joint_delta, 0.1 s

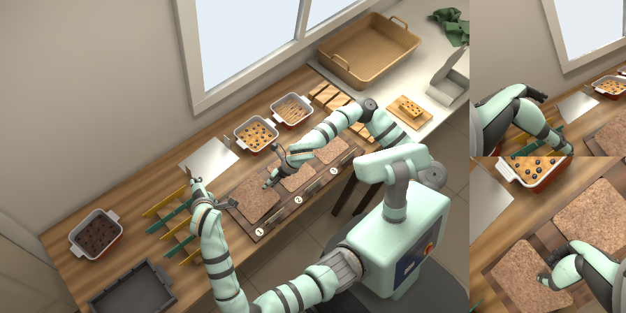R joints 126 31 -79 96 -103 72 -21, 491 178 62, 4 88 -47, 17 -47 -87, 3, tips 12 29 104, 17 46 103, 4 44 105. L joints 31 99 30 95 136 -89 54, 531 392 233, 16 -45 -88, -98 0 -17, 81, tips 13 10 103, 18 -89 104, 3 -89 105. Torso joints 89. Base. Camera 97 646 1217, 41 -34 -85, -64 -77 0

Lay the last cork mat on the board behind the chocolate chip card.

R503495495496500505498497t499508498i500496499m500496498 L501501503499502497501500 T499 B500500500
